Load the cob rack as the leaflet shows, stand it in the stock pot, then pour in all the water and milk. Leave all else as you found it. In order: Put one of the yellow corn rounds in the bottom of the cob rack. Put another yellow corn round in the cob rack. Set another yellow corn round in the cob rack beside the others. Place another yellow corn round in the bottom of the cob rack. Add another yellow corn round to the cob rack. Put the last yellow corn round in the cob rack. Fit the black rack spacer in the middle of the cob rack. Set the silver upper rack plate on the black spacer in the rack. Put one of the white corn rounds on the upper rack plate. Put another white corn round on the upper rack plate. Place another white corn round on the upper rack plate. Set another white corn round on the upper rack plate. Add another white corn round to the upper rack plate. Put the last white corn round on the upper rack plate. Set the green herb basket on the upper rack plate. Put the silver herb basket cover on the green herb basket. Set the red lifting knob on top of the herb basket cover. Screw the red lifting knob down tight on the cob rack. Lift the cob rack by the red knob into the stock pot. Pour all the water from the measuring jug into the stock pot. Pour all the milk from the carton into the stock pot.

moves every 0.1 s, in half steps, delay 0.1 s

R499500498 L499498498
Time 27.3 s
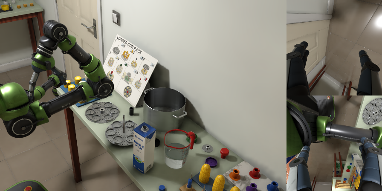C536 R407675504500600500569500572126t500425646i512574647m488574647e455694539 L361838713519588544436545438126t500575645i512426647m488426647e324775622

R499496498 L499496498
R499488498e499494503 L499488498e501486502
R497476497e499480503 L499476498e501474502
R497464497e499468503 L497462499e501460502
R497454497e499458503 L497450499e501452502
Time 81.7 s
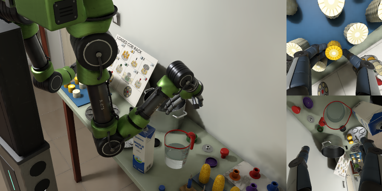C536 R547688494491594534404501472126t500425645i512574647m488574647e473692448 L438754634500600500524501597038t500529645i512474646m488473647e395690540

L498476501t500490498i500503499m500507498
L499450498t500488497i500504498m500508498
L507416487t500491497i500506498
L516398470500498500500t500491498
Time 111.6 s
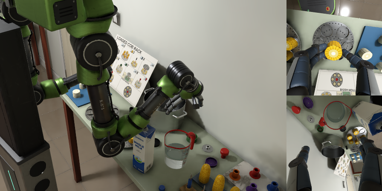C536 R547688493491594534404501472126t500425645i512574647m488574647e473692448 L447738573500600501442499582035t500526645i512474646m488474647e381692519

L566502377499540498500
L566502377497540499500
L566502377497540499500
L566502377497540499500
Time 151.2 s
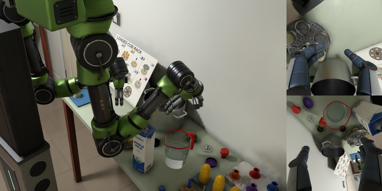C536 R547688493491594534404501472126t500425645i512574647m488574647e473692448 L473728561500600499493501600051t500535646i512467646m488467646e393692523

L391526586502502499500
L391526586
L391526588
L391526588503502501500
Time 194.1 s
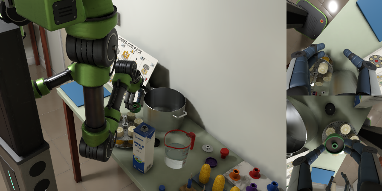C536 R493715531501600500450500413046t500469645i512532647m488531647e464692438 L446728562501600500524499597047t500533645i512468646m488468647e363689512

R460536500
R481518500
R496506499501498502500
hold
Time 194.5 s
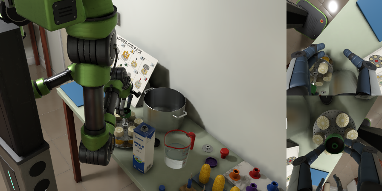C536 R484722531501600500456500410046t500469645i512532647m488531647e464691434 L446728562501600501524499597047t500533645i512468646m488468647e363689512

hold
hold
R500506500
R498512501499500503500
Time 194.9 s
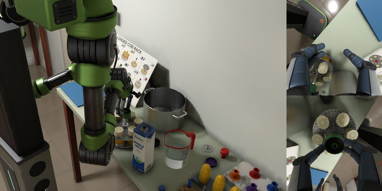C536 R484723531500600500457500410046t500469645i512532647m488531647e464691434 L446729562501600501524499597047t500533645i512468646m488468647e363689512

R498518501
R500522500
R499532498
R499542498
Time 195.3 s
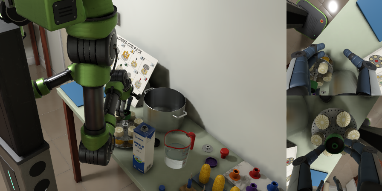C536 R484726532499600499457499410046t500469645i512532647m488531647e464691434 L446729562501600501524499597047t500533645i512468646m488468647e363689512

R497550499
R497550499
R499542498
R499530498
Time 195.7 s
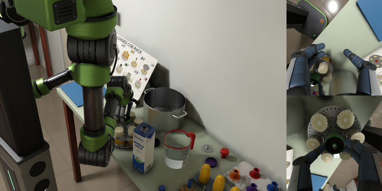C536 R484734531499600499457499410046t500469645i512532647m488531647e464691432 L446728562501600501524499597047t500533645i512468646m488468647e363689512

R500516500
hold
hold
hold
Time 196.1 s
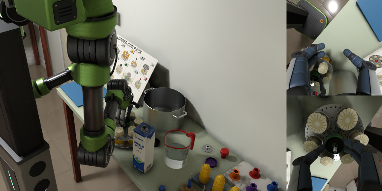C536 R484737531499600499457499410046t500469645i512532647m488531647e463691431 L446729562501600501524499597047t500533645i512468646m488468647e363689512

Rt500506499i500494499m500494499 L486500515500490500500
R497496499t500501500i500499500m500499500 L470500530500478500500
R497476499t500499500i500502500m500502500 L446500555500462500500
R501452497500502500500t500502500i500498500m500498500 L430498566500452500500
R525428499500508500500t500508499i500493499m500493499 L429498562500452500500
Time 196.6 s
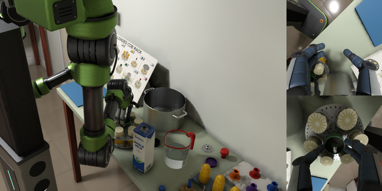C536 R484737531499600499457499410049t500467646i512534647m488532647e463691431 L442729566501600500514500599047t500533645i512468646m488468647e364689510

R551420497500516500500t500513497i500489498m500488498 L441498546500462500500
R589438496500526500500t500514496i500488497m500487497 L464500526501478502500
R615466494500534500500t500511497i500490498m500488497 L485500511501490502500
R632490493499538498500t500508498i500492499m500492498
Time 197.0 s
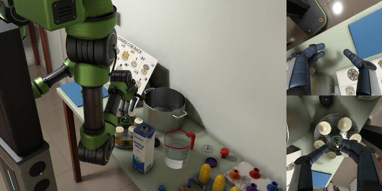C536 R491724531499600500450499413029t500478643i512525645m488523645e463692435 L431728575501600500490500600047t500533645i512468646m488468647e366689506

R636498493499540498500t500495503i500503502m500503502
R636500493499540498500t500491504i500505503m500506503
R636500493499540498500i500505502
R613500494499534498500
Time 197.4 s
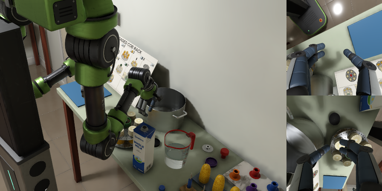C536 R514723531498600500432499427027t500478644i512523646m488521646e465692444 L431729576500600500489500599047t500533645i512468646m488468647e366689506

R570500495
R528500496499510498500m500501500
L497498497
hold
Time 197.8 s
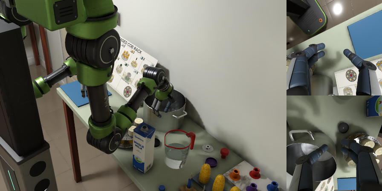C536 R529724530499600500421499438032t500475646i512525647m488524647e469692451 L431729576500600500489500599047t500533645i512468646m488468647e366689506

R499498498500500500500
R516498499500504500500 L500500500
R542500502500512500500
R580500502500522500500
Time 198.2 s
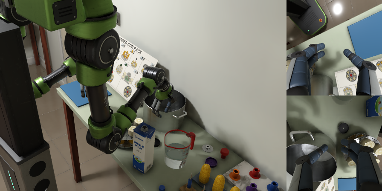C536 R529723530499600500421499439033t500475646i512525647m488524647e470692451 L431728576500600500489500599047t500533645i512468646m488468647e366689506

R610500504500532500500
R633500503499538498500
R639500503499540498500
R636512491499540498500
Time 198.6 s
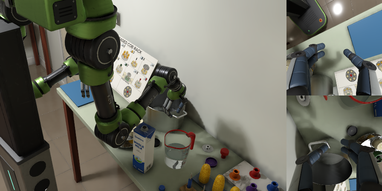C536 R546724531498600500412498452033t500475646i512525647m488524647e477690459 L431729576500600500489500599047t500533645i512468646m488468647e366689506

R627530477501540497500
R612554455501536497500
R594574439499534496500
R582588428499532496500
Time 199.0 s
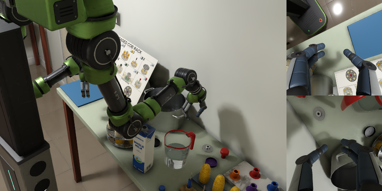C536 R568728528499600500403499474033t500475646i512525647m488524647e489687466 L431729576500600500489500599047t500533645i512468646m488468647e366689506

R575592424499530498500
R565582434501526497500
R550566447499520498500
R531542465499514498500
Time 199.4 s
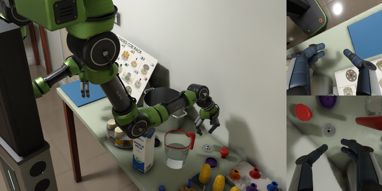C536 R582743516499600500400499492033t500475646i512525647m488524647e495685465 L431729576500600500489500599047t500533645i512468646m488468647e366689506

R513520481
hold
hold
hold
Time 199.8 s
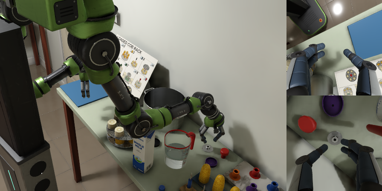C536 R587749512500600500400500498033t500475646i512525647m488524647e497685465 L431729576500600500489500599047t500533645i512468646m488468647e366689506

R500512500
R500528500
R500540500
R498542501
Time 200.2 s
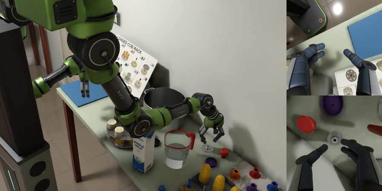C536 R587751512500600500400500498033t500475646i512525647m488524647e497684465 L431729576500600500489500599047t500533645i512468646m488468647e366689506

R497538499499498498500
R497532499
R497520499
hold
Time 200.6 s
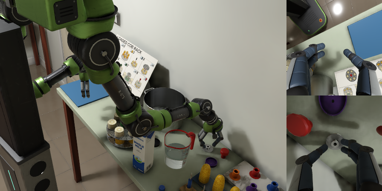C536 R587758512500600500400500497033t500475646i512525647m488524647e498684466 L431729576500600500489500599047t500533645i512468646m488468647e366689506

hold
Rt500505500i500495500m500495500
Rm500494500
Rt500505500i500494500m500494500
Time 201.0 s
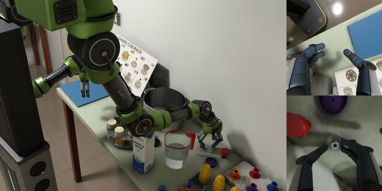C536 R587759512500600500400500497031t500476646i512524647m488524647e498684466 L431729576500600500489500599047t500533645i512468646m488468647e366689506

Rt500505500i500494500m500494500
Rt500505500i500494500m500494500
Rt500505500i500494500m500494500
Rt500506500i500494500m500494500
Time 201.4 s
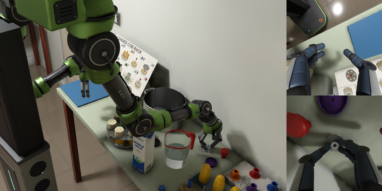C536 R587759512500600500400500497017t500482646i512517647m488516647e498684466 L431729576500600500489500599047t500533645i512468646m488468647e366689506

Rt500501500i500499500m500494500
Rt500502499i500497499m500498499
Rt500506498i500494498m500497498
Rt500509497i500493498m500496498
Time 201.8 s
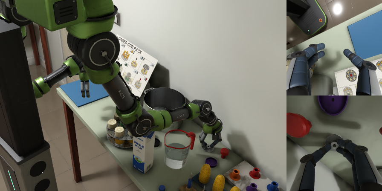C536 R587759512501600500400500497013t500483646i512515648m488512648e498684466 L431729576500600500489500599047t500533645i512468646m488468647e366689506

Rt500508497i500494498
R497494499m500495498
R497474499i500494498
R497446499m500494498
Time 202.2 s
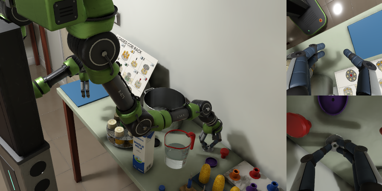C536 R587759512500600500400500497010t500486645i512514647m488512647e498684466 L431729576500600500489500599047t500533645i512468646m488468647e366689506

R497410499m500497499
R492382502t500502499i500497499m500498499
R469376509t500498502i500499501m500500501
R439386521t500500502i500498501m500499501
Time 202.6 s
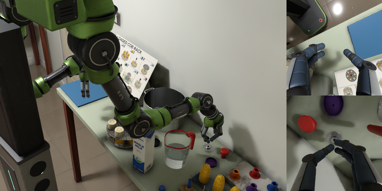C536 R587746512501600500400501497000t500492643i512508645m488507645e496685465 L431729576500600500489500599047t500533645i512468646m488468647e366689506

R405414532t500500502i500497501m500498501
R385438540t500503501i500496500m500497501
R375456543t500500501i500499500m500501500
R410472532t500504499i500497499m500498499
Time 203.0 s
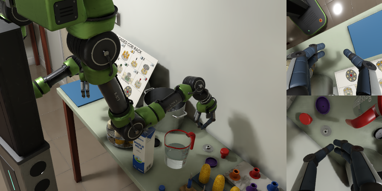C536 R574730517501600500400501497000t500492645i512506646m488506646e489687463 L431729576500600500489500599047t500533645i512468646m488468647e366689506

R451486517t500507497i500495498m500495498
Rt500509496i500493498m500493498
Rt500506497i500495498m500495498
R501500497500500500500t500501500i500499500m500499500
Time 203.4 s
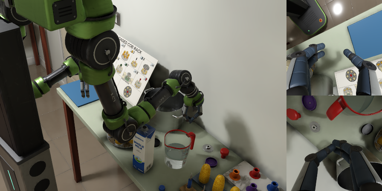C536 R562726521501600500400501497000t500495645i512503646m488504646e483689462 L431729576500600500489500599047t500533645i512468646m488468647e366689506

R510504493t500498500i500502500m500503500
R526510488t500489501i500511501m500511501
R550520480t500484501i500517501m500518501
R575532472t500483501i500518501m500518501
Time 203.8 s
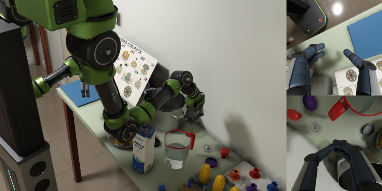C536 R564727520501600499400501497000t500492645i512506646m488507646e484689462 L431729576500600500489500599047t500533645i512468646m488468647e366689506

R592540465501500502500i500513500
R598550463
R584562468
R563578474
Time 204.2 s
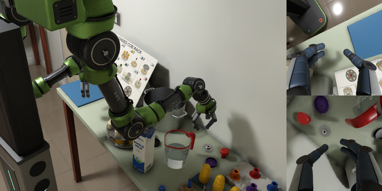C536 R578734516499600499400499497031t500475646i512524647m488524647e492686464 L431729576500600500489500599047t500533645i512468646m488468647e366689506

R537580484
R516568491
R503544497
hold
